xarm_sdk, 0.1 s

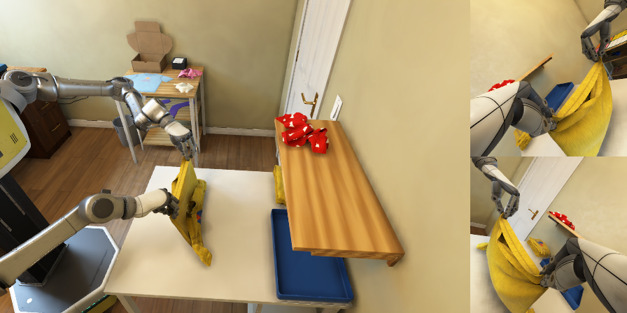R 736 -138 1017, 32 21 -92, 76 52 38, 0, tips 17 43 136, 26 54 136, 9 56 136, -11 51 131. L 743 135 1019, 33 -21 -92, -76 52 -39, 0, tips 17 -44 134, 26 -55 136, 5 -54 135, -11 -52 132. Base. Camera 946 -632 1697, -1 76 -65, 100 4 4
right.set_servo_cartesian([736.4, -138.0, 1016.7, 157.4, 0.1, 124.1])
right.set_gripper_position(0)
right.move_thumb(17.1, 42.8, 135.6)
right.move_index(26.1, 54.1, 135.7)
right.move_middle(9.2, 55.7, 136.1)
right.move_ring(-11.3, 51.2, 131.4)
left.set_servo_cartesian([742.6, 135.0, 1019.0, -157.3, 0.6, -123.8])
left.set_gripper_position(0)
left.move_thumb(17.5, -44.2, 134.5)
left.move_index(25.5, -54.9, 136.0)
left.move_middle(4.6, -54.0, 135.3)
left.move_ring(-11.2, -51.6, 131.5)
base.move(0.0, 0.0, 0.0)

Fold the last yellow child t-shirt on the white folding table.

right.set_servo_cartesian([758.1, -137.9, 1048.2, 152.6, 0.4, 121.5])
right.move_thumb(23.1, 87.9, 110.6)
right.move_index(18.4, 30.1, 124.2)
right.move_middle(5.2, 41.4, 128.6)
right.move_ring(-11.3, 51.1, 131.4)
left.set_servo_cartesian([764.2, 135.3, 1050.5, -152.3, 0.6, -121.2])
left.move_thumb(22.4, -84.0, 111.5)
left.move_index(18.6, -30.5, 123.0)
left.move_middle(5.5, -41.4, 128.6)
left.move_ring(-11.2, -51.7, 131.5)
base.move(0.1, 0.0, 0.0)
